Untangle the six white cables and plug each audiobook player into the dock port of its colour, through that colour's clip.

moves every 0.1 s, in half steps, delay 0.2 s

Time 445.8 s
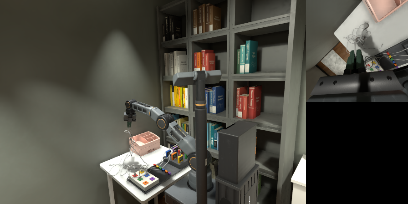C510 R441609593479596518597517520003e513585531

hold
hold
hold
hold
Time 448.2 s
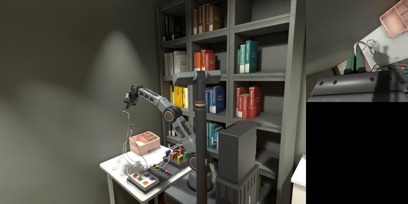C510 R441568589448574543585542531003e525571520

hold
hold
hold
hold
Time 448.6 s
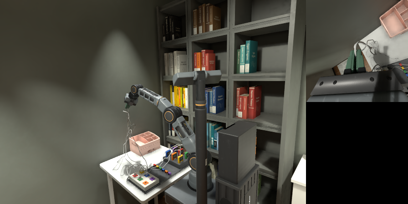C510 R441568589448574543585542531003e525571520

hold
hold
hold
hold
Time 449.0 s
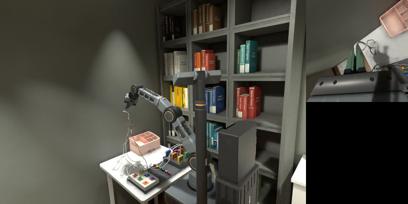C510 R441568589448574543585542531003e525571520

hold
hold
hold
hold
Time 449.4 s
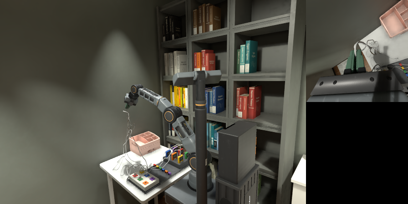C510 R441568589448574543585542531003e524571520

hold
R500538491
R501576483
R505596476
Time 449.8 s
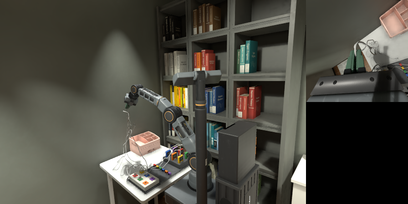C510 R441568589448574543585542531003e524571520

R505596476
R506548478
R509456485
R515384487
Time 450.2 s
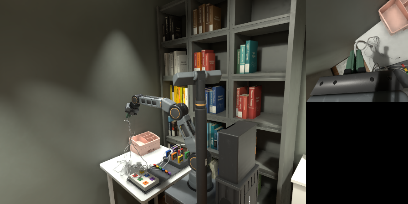C510 R441588585448574543585542530003e533564512

R516366490
R516430499
R520530514
R521604525
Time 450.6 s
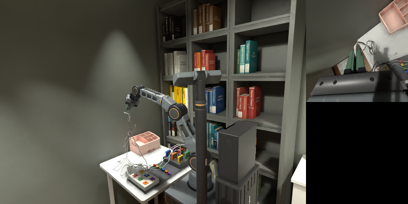C510 R444566582448574543585542531003e531565513

R523622526
R518554519
R509454509
R502386501
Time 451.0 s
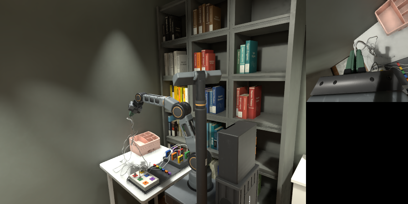C510 R448585587448574543585542530003e537562511

R498382499
R491464491
R482560481
R478616472500500500500
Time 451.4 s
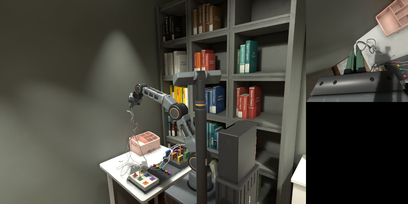C510 R449565587448574543585542531003e533565515

R480608473
R491530487
R505438504
R512386512
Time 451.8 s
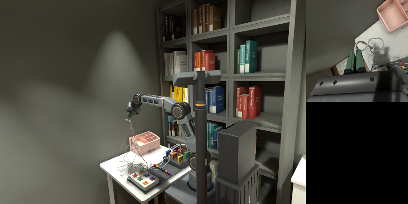C510 R444585582448574543586542530003e536562509

R511386514
R507426510
R503470503
hold
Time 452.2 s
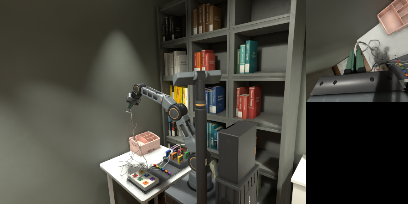C510 R446564584448574542585542531003e532565514

R500500500
hold
hold
hold
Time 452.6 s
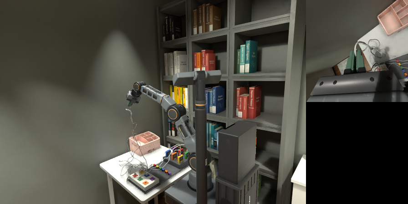C510 R447563584448574543585542530003e530566516

hold
hold
hold
hold
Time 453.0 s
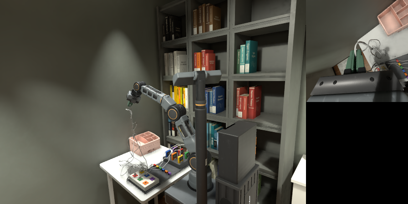C510 R447563584448574543585542530003e530566516

hold
hold
hold
hold
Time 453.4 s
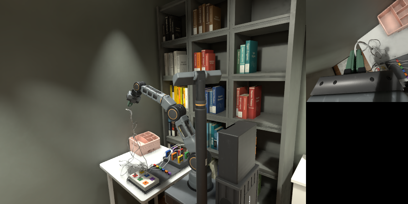C510 R447563584448574543585542530003e530566516

hold
hold
hold
hold
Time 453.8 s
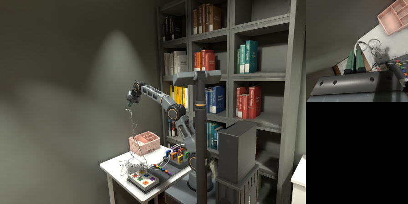C510 R447563584448574543585542530003e530566516

hold
hold
hold
hold
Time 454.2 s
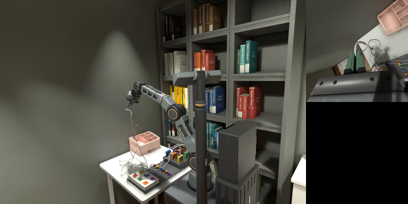C510 R447563584448574543585542530003e530566516

hold
hold
hold
R508538506490502489500
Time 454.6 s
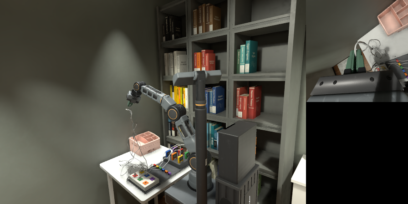C510 R447563584448574543585542530003e530566516

R517576510480504477500
R521596516475506473500
R526594514477506474500
R528592515479506475500
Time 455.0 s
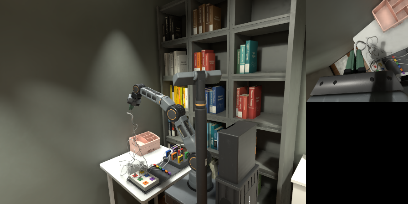C510 R449573586457583536590536525003e529567517

R530592516480506477500
R531590519482506481500
R533588520487508485500
R533584520492508488500
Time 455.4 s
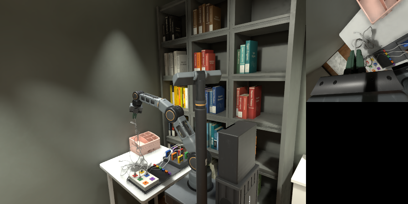C510 R454592589473593524596523517003e527570521

R535584520494508489500
R540582523492510488500
R542582524492510488500
R544580525492510490500
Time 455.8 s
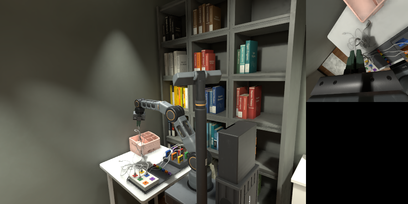C510 R462610594483597520598515510003e528570523

R545578526492510490500
R549576527492512490500
R549574527492512490500
R548568525493512490500
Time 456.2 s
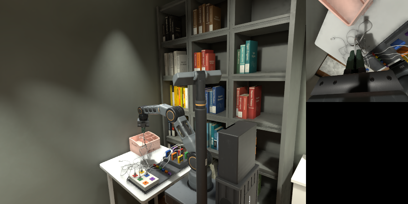C510 R471627599493599515600507502003e529571526

R543558522495512491500
R530538516
R516520508499502497500
R505506503
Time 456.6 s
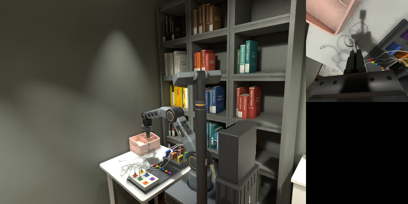C510 R480640604500599511600501493003e529574531

R500502500
hold
hold
hold
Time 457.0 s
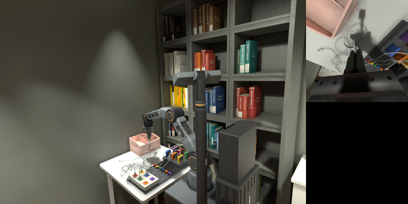C510 R481642605501599510600500493003e530575532

hold
R502504501
R506528505500506500500
R511556510503512499500
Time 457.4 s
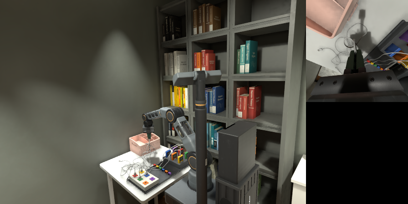C510 R481642605501599511600500493003e530575532

R515572511504516500500
R515572509504516500500
R515574509504514500500
R515572511505514498500
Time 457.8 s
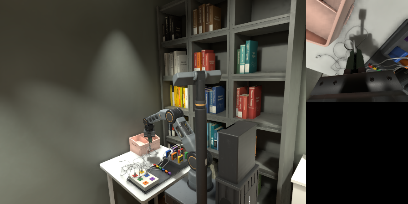C510 R483653607502599512599500484003e529576534

R518570513505516498500
R521564516504516500500
R532558521503524499500
R542550528503532499500
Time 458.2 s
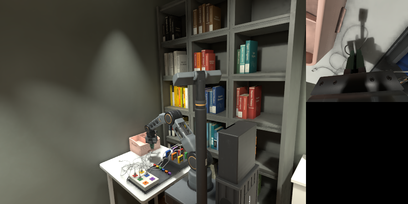C510 R487668609504599515596500474003e527580538

R555538539502534501500
R565528546500530500500
R580516555500520500500
R590506564
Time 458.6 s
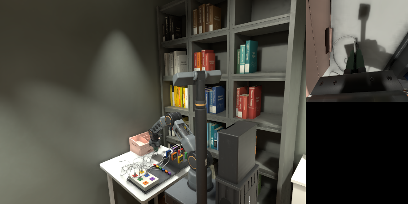C510 R496678616508599515589500454003e528585544

R595500571
R592500569
R559502543
R524500515
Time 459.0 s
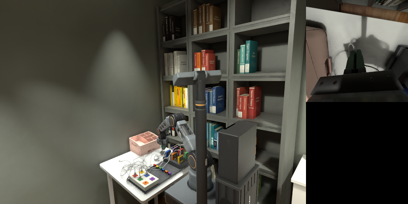C510 R515679630508599514586500448003e536590551

hold
hold
hold
hold
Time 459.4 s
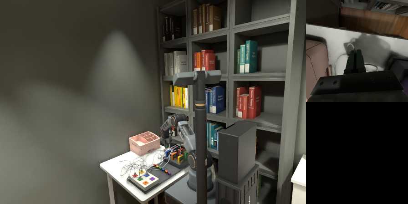C510 R520680633509599515586500448003e539592554

hold
hold
hold
hold
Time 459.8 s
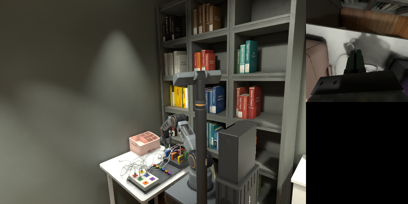C510 R520680633509599515586500448003e539592554

hold
hold
hold
hold
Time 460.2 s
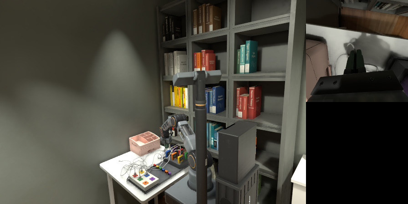C510 R520680633509599515586500448003e539592554

R479480493497484501500
R461460484492466503500
R450452479491458505500
R452460475489458504500
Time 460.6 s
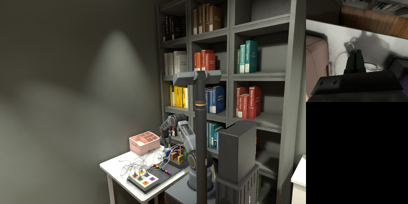C510 R517677632507599514589500455003e539591553

R450472470490454502500
R450482466493450501500
R451492462493448501500
R454496461494448499500
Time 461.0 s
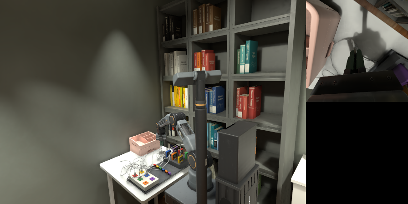C510 R507670627501600509599500486003e536588550

R452500460494450499500
R453506458494454499500
R454516457494462499500
R457526456494470499500
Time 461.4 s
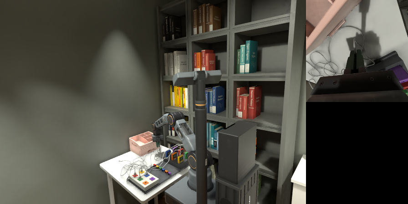C510 R497669618499600504597500523003e533586547

R457530456494472499500
R458530456496474498500
R473518472498484499500
hold
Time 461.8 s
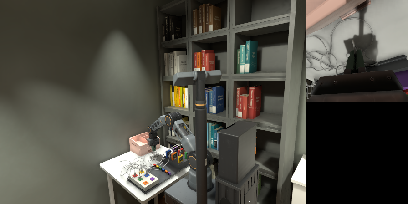C510 R488674609500600500590500544003e528586544

R500500500
hold
hold
hold
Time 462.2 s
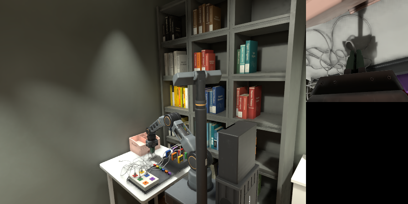C510 R486676607500600500587500548003e526586543

hold
R496514494
R492530488
R490540484
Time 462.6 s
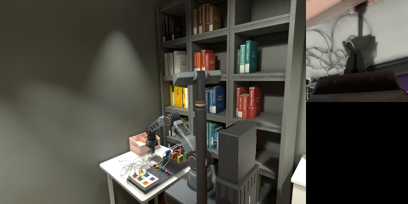C510 R486676607500600500588500548003e526586543

R491536487
R495522491
R497508497
hold
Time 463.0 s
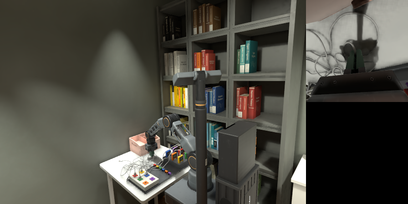C510 R484684604500600500588500548003e524588544

hold
R500500500500500500515
hold
hold
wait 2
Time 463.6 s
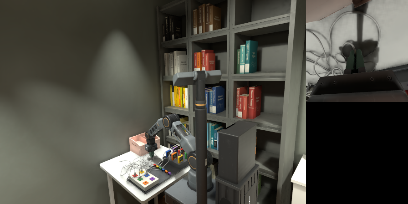C510 R484684603500600500588500548003e524588544

hold
R500484500
R500458500
R503440503500500500506
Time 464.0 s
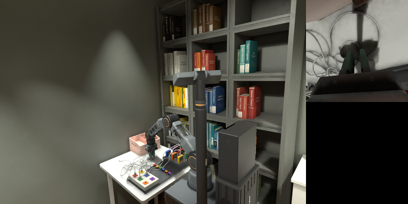C510 R484684603500600500588500548018e524588544

R507438508500498500500
R518448517500496500500
R529456529500494500500
R538462537500492500500
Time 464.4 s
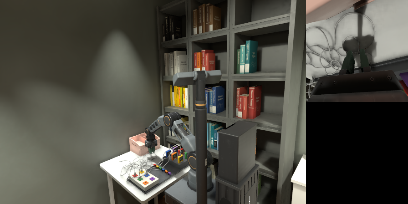C510 R484674604500600500587500549018e526584542

R541466541500492500500
R532472530500494500500
R517486517
hold
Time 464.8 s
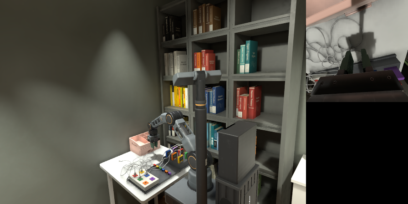C510 R491665611499600500585500553024e530583543

R500502500
hold
hold
hold
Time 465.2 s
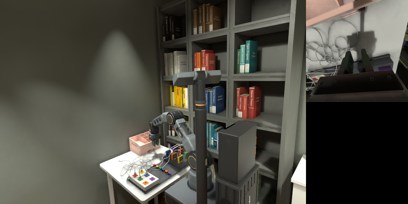C510 R493663613500600500584501554024e531583543

R499530488500536500496
R498560477500572500500
R497574474500594500500
R496568480500592500500
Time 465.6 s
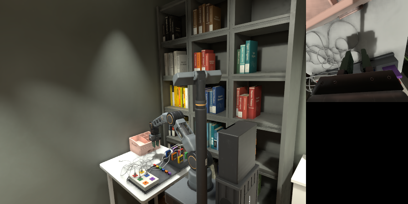C510 R493667612500600500592500540024e531583543

R498554486500570500500
R500538491500540500500
R502518496500516500500
R500506500
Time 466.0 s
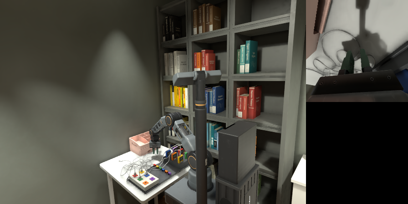C510 R493680608500600500599500485020e529586545

hold
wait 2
R505516503
R510532502
R508538502
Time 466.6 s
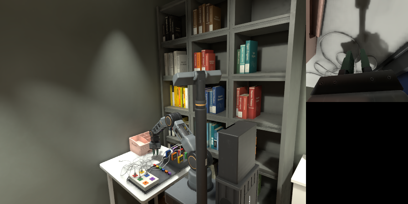C510 R493682608500600500598500481020e528587546

R502530501
R500516500
hold
R500500500500500500492
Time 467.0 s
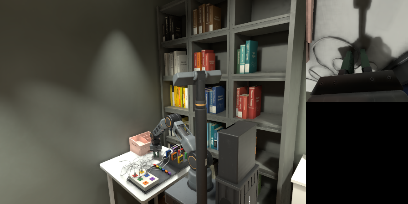C510 R494688608500600500598500481020e528590548

hold
hold
hold
hold
R500500500500500500495
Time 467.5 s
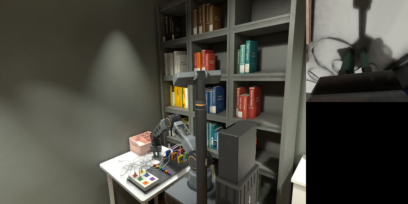C510 R494689608500600500598500481016e528590548

hold
R500500500500500500497
hold
hold
